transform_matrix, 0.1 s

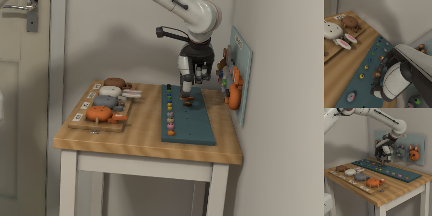R 712 -138 44, -1 -1 -100, 39 92 -1, 11, tips 24 43 155, 25 88 157, 9 63 92, -14 59 82, -31 58 75. Base. Camera 6 -1567 460, 39 88 -28, 92 -38 8
matrix: -0.920 0.393 -0.007 0.712 0.393 0.920 -0.009 -0.138 0.003 -0.011 -1.000 0.044; gripper: 0.011; thumb: 0.024 0.043 0.155; index: 0.025 0.088 0.157; middle: 0.009 0.063 0.092; ring: -0.014 0.059 0.082; little: -0.031 0.058 0.075
base: 0.000 0.000 0.000

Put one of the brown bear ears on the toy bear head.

matrix: -0.920 0.393 -0.015 0.694 0.393 0.919 -0.025 -0.095 0.004 -0.029 -1.000 0.050; gripper: 0.000; thumb: 0.025 0.048 0.153; index: 0.026 0.085 0.155; ring: -0.015 0.060 0.082; little: -0.030 0.058 0.075
